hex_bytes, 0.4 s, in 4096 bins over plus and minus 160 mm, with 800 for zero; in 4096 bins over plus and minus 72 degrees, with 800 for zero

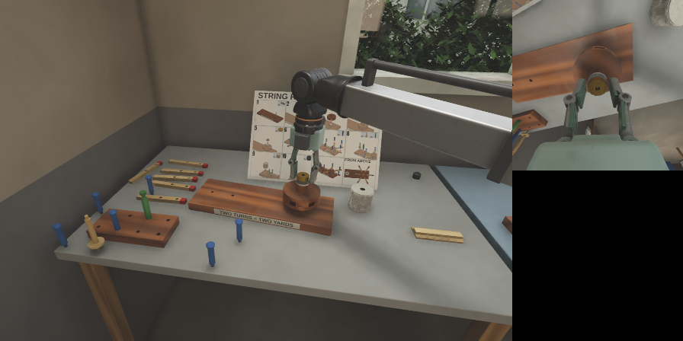R 124 366 629, 0 100 0, 89 0 -46, 40. Base. Camera 494, 0 49 87, 100 0 0

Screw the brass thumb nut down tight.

8008008008027FF2A394F800800800
